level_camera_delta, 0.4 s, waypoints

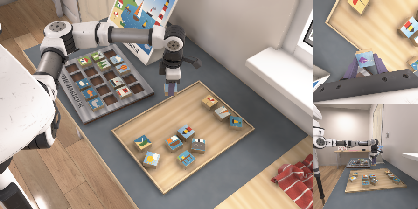R 73 895 839, 0 100 -1, 3 -1 -100, 44. Base. Camera 982, 2 76 64, 100 -3 0

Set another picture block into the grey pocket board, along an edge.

R397501569500579500490 B500500500
